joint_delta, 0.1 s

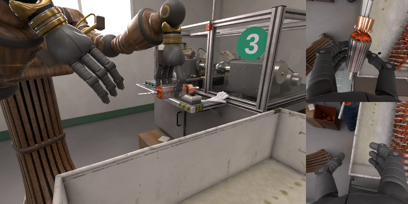R joints 50 -4 80 28 -113 32, 695 -90 1114, 20 49 -85, 96 -26 8, 62, tips 0 -41 145, 23 39 147, 0 39 147, -23 39 147. L joints 68 -8 40 -2 -108 160, 745 142 1065, 0 -3 -100, 89 -45 1, 41, tips 0 29 144, 23 -27 146, 0 -30 147, -23 -33 147. Torso joints 809. Camera 1012 -331 1198, -56 77 -30, 81 58 -3

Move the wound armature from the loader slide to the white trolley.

R491490531495504578499t500500500r500500500 L531457449487516536485t500471488i500515495m500518495r500521494
